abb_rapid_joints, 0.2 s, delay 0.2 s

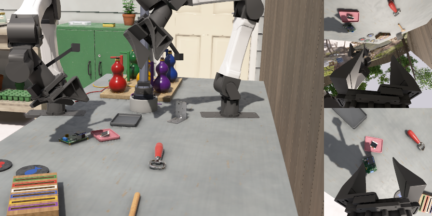R joints 2 18 95 76 57 40, 342 -172 122, -15 55 -82, 68 66 31, 75. L joints 72 -15 111 38 126 -3, 256 24 217, 74 -37 -56, 65 61 45, 75. Camera 1512 46 424, -96 1 -27, 1 100 2
T_ROB_R: MoveAbsJ [2.1,18.2,95.1,75.9,56.6,40.3], vmax, fine, tool0;
T_ROB_R: g_MoveTo 75.0;
T_ROB_L: MoveAbsJ [72.3,-15.0,110.8,38.1,126.2,-3.0], vmax, fine, tool0;
T_ROB_L: g_MoveTo 75.0;

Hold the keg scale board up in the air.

T_ROB_R: MoveAbsJ [1.7,30.5,84.6,81.5,70.7,40.2], vmax, fine, tool0;
